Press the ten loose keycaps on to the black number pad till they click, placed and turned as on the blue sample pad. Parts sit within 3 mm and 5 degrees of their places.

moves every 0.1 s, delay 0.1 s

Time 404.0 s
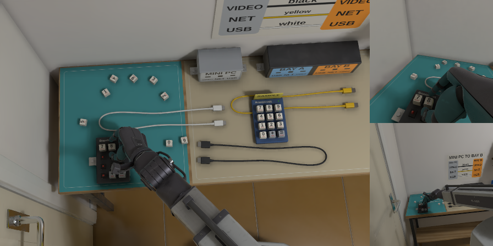C574 R452824330441581497496501600011t515526622i515570623m507534581r492530574l483530563e502779286

Ri500499500m499501504r500501504l499502507
hold
Rm500501503
Rm500501502l500501502
R501499501m500501502
R501498501
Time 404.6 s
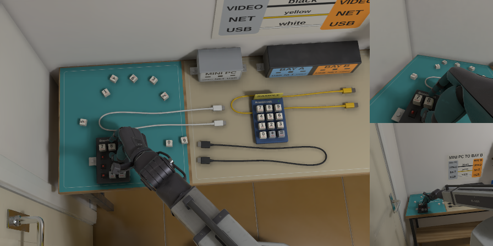C574 R452824330441581497496501600011t515526622i515569623m506536586r492531578l482532570e502779286

R501498501
R501497501499500500500
R501496501495500500500
R502495502491500500500
R504495502489500500500
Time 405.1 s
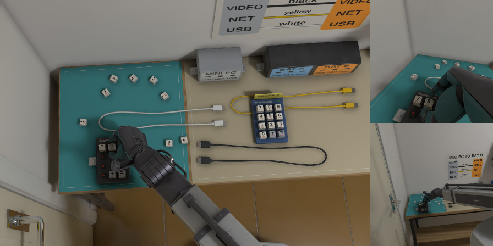C574 R452822330441580490496510599012t515526622i515569623m506536587r492531578l482533570e502776289

R505495501490500500500
R503497500494500500500
hold
hold
R501499501
R500498499
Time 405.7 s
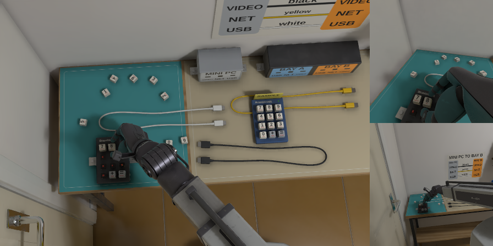C574 R453821329441579484497517598012t515526622i515569623m506536587r492531578l482533570e503773292

R498498493
R497500487
R498503491
R500505498
R499508501
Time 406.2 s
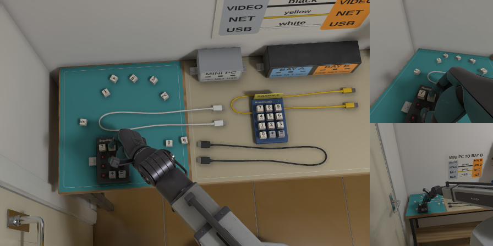C574 R452821325441579484497517598012t515526622i515569623m506536587r492531578l482533570e502773288

R499510500
R499510499
Ri499503500
Ri498503500
Ri498504500
